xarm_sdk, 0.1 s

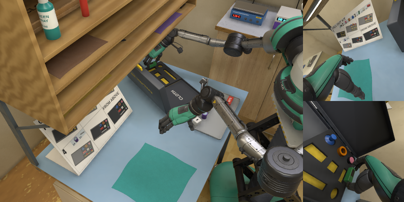R 632 -486 882, 22 -26 -94, 77 63 0, 44, tips 15 18 124, 24 77 125, 6 77 125, -10 43 56, -22 42 51. L 489 99 1020, 0 0 -100, -100 0 0, 96, tips 15 12 123, 21 -106 124, 4 -106 125, -13 -107 122, -28 -104 102. Base. Camera 536 775 1846, 6 -70 -71, -100 -8 0
right.set_servo_cartesian([632.0, -485.9, 882.0, 179.7, 19.5, 129.3])
right.set_gripper_position(391)
right.move_thumb(15.1, 17.6, 124.4)
right.move_index(23.9, 76.9, 125.2)
right.move_middle(6.1, 76.7, 125.1)
right.move_ring(-10.4, 43.1, 55.8)
right.move_little(-22.0, 41.7, 50.6)
left.set_servo_cartesian([489.3, 99.2, 1020.3, 179.9, 0.0, -89.9])
left.set_gripper_position(850)
left.move_thumb(15.1, 12.0, 123.1)
left.move_index(21.1, -105.7, 124.2)
left.move_middle(4.0, -106.2, 125.3)
left.move_ring(-12.5, -106.9, 121.6)
left.move_little(-28.1, -104.4, 102.2)
base.move(0.0, 0.0, 0.0)

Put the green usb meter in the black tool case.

right.set_servo_cartesian([634.2, -487.6, 876.4, 179.8, 20.1, 129.7])
right.set_gripper_position(259)
right.move_thumb(17.1, 42.9, 118.1)
right.move_index(22.5, 63.7, 123.1)
right.move_middle(5.9, 63.5, 121.8)
right.move_ring(-10.2, 42.5, 56.0)
right.move_little(-21.6, 41.6, 50.6)
left.set_servo_cartesian([488.6, 99.3, 1020.6, 180.0, 0.0, -89.9])
base.move(0.1, 0.0, 0.0)
